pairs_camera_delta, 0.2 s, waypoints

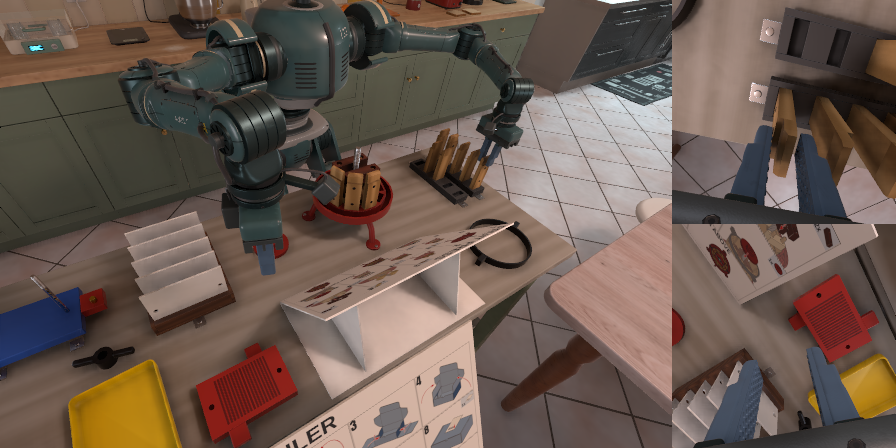R -102 46 495, -6 70 71, 21 71 -68, 36. L 448 -193 999, -6 70 71, -51 -63 58, 20. Base. Camera 677, 6 -70 -71

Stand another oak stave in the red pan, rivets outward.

R: position x=+0 y=+0 z=+0 | L: grip=-20 | base forward=+0 left=+0 turn_left=+0.0
